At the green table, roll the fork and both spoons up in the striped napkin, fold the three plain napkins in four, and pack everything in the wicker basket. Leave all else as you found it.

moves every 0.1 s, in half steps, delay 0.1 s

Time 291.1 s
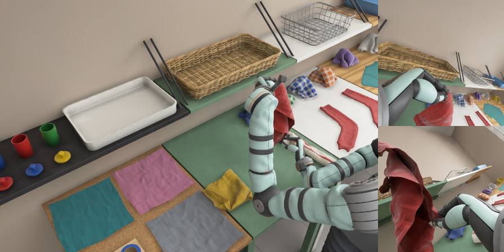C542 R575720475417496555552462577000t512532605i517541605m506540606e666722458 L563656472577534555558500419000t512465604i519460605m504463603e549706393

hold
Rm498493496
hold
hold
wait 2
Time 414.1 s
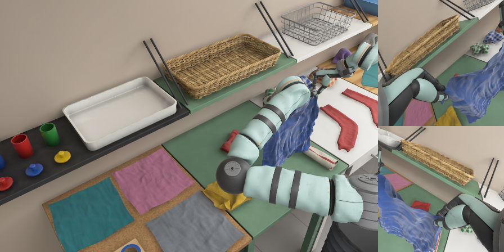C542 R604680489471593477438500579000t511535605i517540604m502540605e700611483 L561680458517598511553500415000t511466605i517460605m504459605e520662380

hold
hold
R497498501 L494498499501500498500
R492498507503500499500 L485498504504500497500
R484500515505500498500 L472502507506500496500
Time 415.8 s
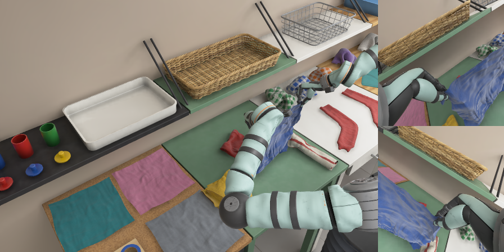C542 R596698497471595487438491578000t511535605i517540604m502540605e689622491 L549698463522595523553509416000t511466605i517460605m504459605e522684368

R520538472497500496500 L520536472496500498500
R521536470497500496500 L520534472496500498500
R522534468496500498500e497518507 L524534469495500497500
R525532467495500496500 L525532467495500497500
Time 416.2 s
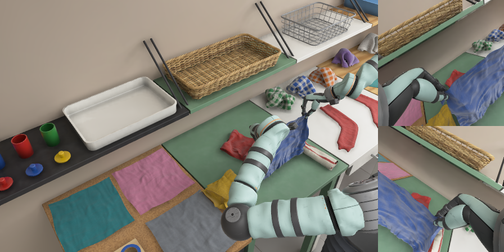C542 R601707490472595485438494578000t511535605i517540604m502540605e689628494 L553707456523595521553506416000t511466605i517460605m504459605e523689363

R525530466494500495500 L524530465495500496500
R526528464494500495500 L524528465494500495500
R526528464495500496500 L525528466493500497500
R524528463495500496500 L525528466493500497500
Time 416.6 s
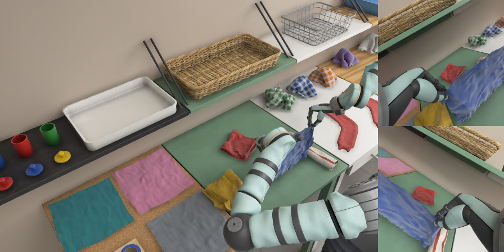C542 R606715483475595481438499579000t511535605i517540604m502540605e690632495 L558715449526595517554501416000t511466605i517460605m504459605e524692358

R524528465494500495500 L526528464494500495500
R525528466494500495500 L526528464493500497500
R526530464494500495500 L525528466493500497500
R525530466494500495500e491522505 L525528466494500495500
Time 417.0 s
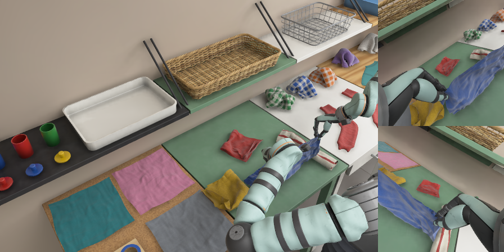C542 R612722474479595477438505579000t511535605i517540604m502540605e689638497 L565723440529595512554494416000t511466605i517460605m504459605e526696353

R525530467494498495500e491518505 L525530467494500495500
R523530467492498494500 L523532467491500496500
R523530467492500494500 L523530467491500496500
R524528469494500495500 L521526470493500497500
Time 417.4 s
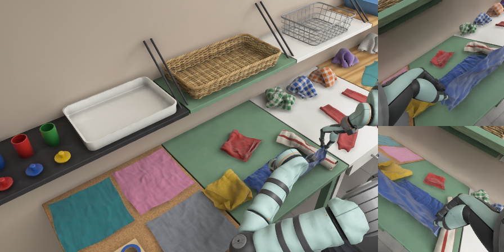C542 R617729468482594472438511578000t511535605i517540604m502540605e688642498 L569729434532595507553488416000t511466605i517460605m504459605e527699349

R519522474494500495500 L519522474493500497500
R513514482 L513514482
R508508488 L510508489497502496500
R503504493498500499500 L505502494
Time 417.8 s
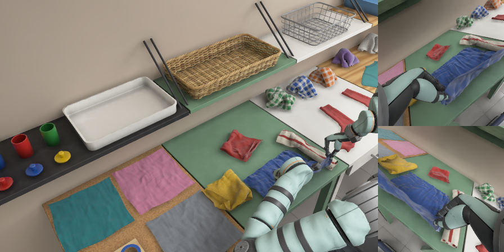C542 R621735462486594468439517577000t511535605i517540605m502540605e687648498 L573735428534594503553483417000t511466605i518460605m504459605e529701346

L502500496500500500500
L501498498
hold
hold
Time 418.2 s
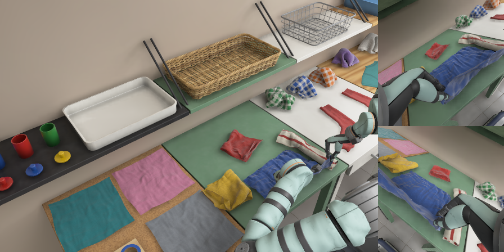C542 R621735462486593467439518577000t511535605i517540605m502540605e687648498 L574735428535594503553483417000t511466605i518460605m504459605e529701345

hold
R502498501
hold
R503498499
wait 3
R498496504 L498498504498500499500
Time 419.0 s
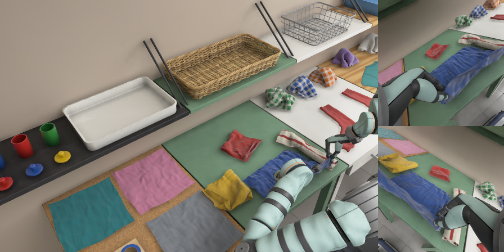C542 R621735462486593467439518577000t511535605i517540605m502540605e687648498 L574735428535594502553483417000t511466605i518460605m504459605e529701345

R493498510497500496500 L496498509496500498500
R487500518494500495500e486478498 L489498519493500497500
R482500529492500494500 L483500527489500495500
R476502537489500490500 L477502533487500494500
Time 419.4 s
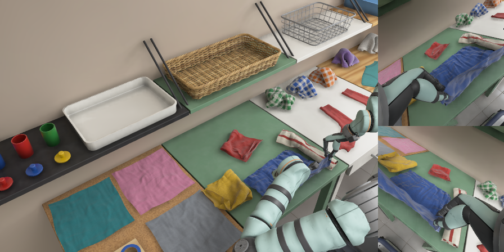C542 R620736464488593465439521577000t511535605i517540605m502540605e686645498 L572735430536593499552479417000t511466605i518460605m504459605e528700348

R474506541487500489500 L476506537486500493500
R472506540487500489500 L475506539486500493500
R474506541487500489500 L476506537486500493500
R474508541488500488500 L476508537486500493500
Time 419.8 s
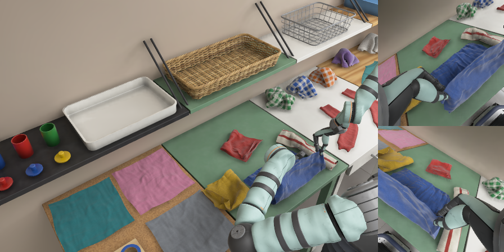C542 R613737474496589455442534574000t511535605i517540605m502540605e677638496 L566737439542590488550466421000t511466605i518460605m504459605e527697360

R474512541488500488500e446488487 L477512538486502493500
R473516542490500489500e461512494 L477516538486502493500
R474518541489500490500e479534503 L478518536485500495500
R476522537487500489500 L478522536485500495500
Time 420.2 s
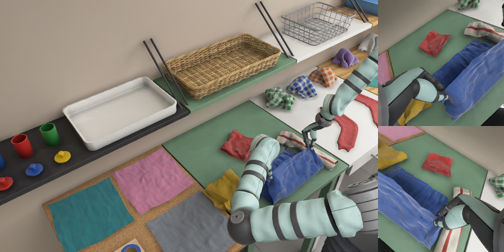C542 R607741483504585447445546570000t511535605i517540605m502540605e669640495 L561741447547585477547454425000t511466605i518460605m504459605e528696370

R478522536488498488500 L478522536486502493500
R479522534490498489500 L479522534487502496500
R478526532489498490500 L480524533487502496500
R478528532491498491500 L481528531488502497500
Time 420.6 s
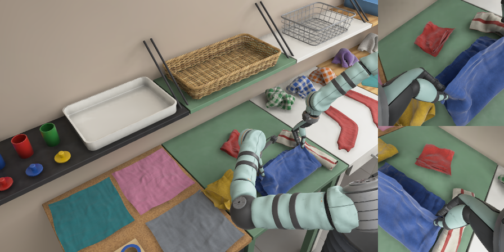C542 R603746491511580441449556565000t511535605i517540605m502540606e667649496 L556746454550580468544444430000t511466605i518460605m504459605e531696378

R481530531492498489500 L482530529487502498500
R483528527493500492500 L483528527487502498500
R485524522495500493500 L487524523492502498500
R491518514496500494500 L491516514494502499500
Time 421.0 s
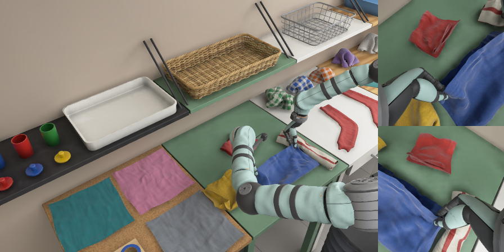C542 R598753498518573434453565559000t511535605i517540605m502540606e659665493 L551753462552574458540435436000t511466605i518460605m504459605e538696391

R495510506 L495508506
R499500502500500500500
hold
hold
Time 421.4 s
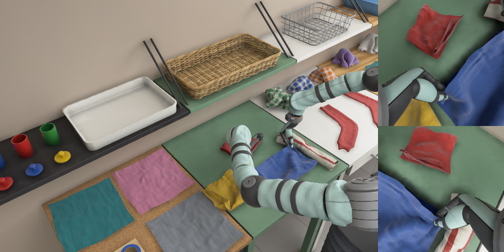C542 R596756500520572433454567558000t511535605i517540605m502540606e657668492 L550755463552573456540433437000t511466605i518460605m504459605e539696394

R501498498
hold
hold
hold
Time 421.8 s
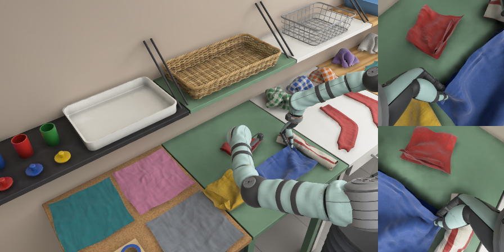C542 R596756500520572433454567558000t511535605i517540605m502540606e657668492 L550755463552573456540433437000t511466605i518460605m504459605e539696394

R502498501 L497500501
R501500503 L491500505
R501500503
L498498499
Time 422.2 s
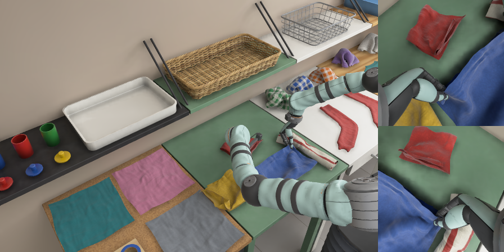C542 R596756501520572433454567558000t511535605i517540605m502540606e657669492 L549756464552573456540433437000t511466605i518460605m504459605e540696395

hold
hold
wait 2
Rt503517493i499488495m502495497 Lt503481492i499512494m499505497
Rt502507497i500498499m501502499 Lt502492496i500502498m499498499
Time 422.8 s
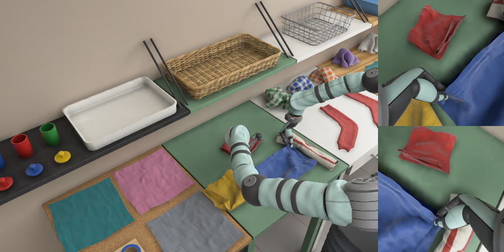C542 R596756501520572433454567558000t511535605i517540605m502540606e657669492 L549756464552573456540433437000t511466605i517460605m504459605e540696395

Rt501494499i501510501m500512500 Lt502506499i501488501m499489500
Rt501489500i501514501m500515500 Lt502512499i501483501m500486500
Rt502488500i500518501m500514500 Lt502513500i500485500m500488500
Ri500510500m501507500 Lt500509500i500493499m500494500
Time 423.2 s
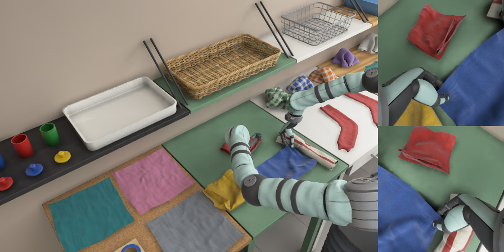C542 R596756501520572433454567558015t513526604i518552606m503554605e657669492 L549756464552573456540433437016t513474604i518445606m503446605e540696395

Rt500497500i499504499m500502500 Lt500503501i500499500
Ri500499499
hold
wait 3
R496490503502498501500t500495500i500505500m500505500 L498490504t500504500i500496500m500496501
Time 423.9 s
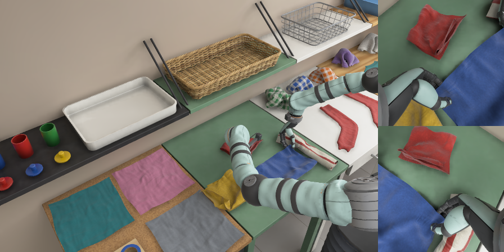C542 R596756501520572433454567558020t513523604i518556605m503556605e657669492 L549756464552573456540433437021t513477605i518444606m503444605e540696395

R492480507504496502500 L493482510501502503500t500505500i500495500
R483468516508494502500 L486470520504506506500m500496500
R479460521510492503500 L482462524507508508500
R483460512511486505500 L488464516509514509500
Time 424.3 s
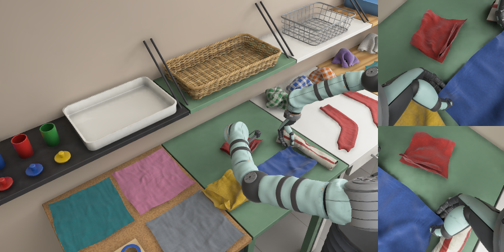C542 R593752504521575437451564559030t512518604i518560605m503561605e655667491 L546752468549575456540436435029t513481605i518440606m503440605e540692398

R492466498514480509500 L497468505511520510500
R495470487513476511500e506468505 L503472499512522508500
R498472481513474511500 L505476494513522506500
R497474474513472511500 L506478492513524506500
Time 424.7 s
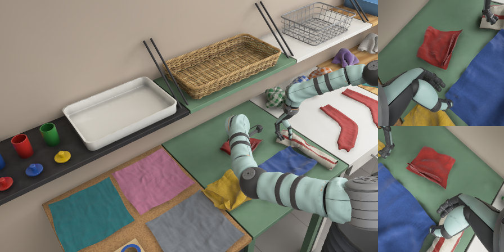C542 R591745504525582448438555556030t513518604i518561605m503561605e657659492 L545746469537582456533444424030t513482605i518439606m503439605e538691396

R495476469513472511500 L506480492512524508500
R496478462513472511500 L507482490512524508500
R495478460513472511500 L508482488512524508500
R495480455513472511500 L509482486512526508500
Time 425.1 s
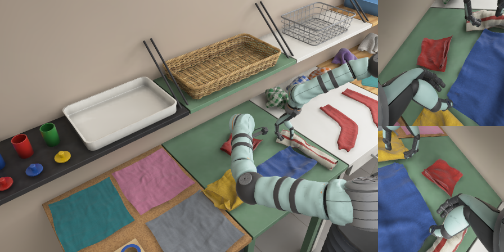C542 R590741499528588461424545547030t513518604i518561605m503561605e658654493 L545743468526587458523452415030t513482605i518439606m503439605e535691392

R494482453514474509500 L507484486513524506500
R493484450512474508500 L509488486513524506500
R494486448511472510500 L510488485510524507500
R494488448513472511500e486478491 L510490485510524507500
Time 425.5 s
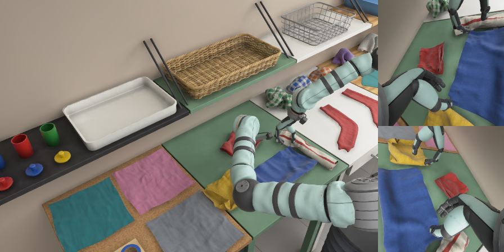C542 R588738489528593476413535534030t513518604i518561605m503561605e658648493 L547740465513592463508462408030t513482605i518439606m503439605e533692387

R494490448513472511500e483478490 L510490485512524508500
R492492447513472511500 L510492483513524506500
R492494447511474510500 L509494482513526506500
R494494448509474509500 L510494485512526503500
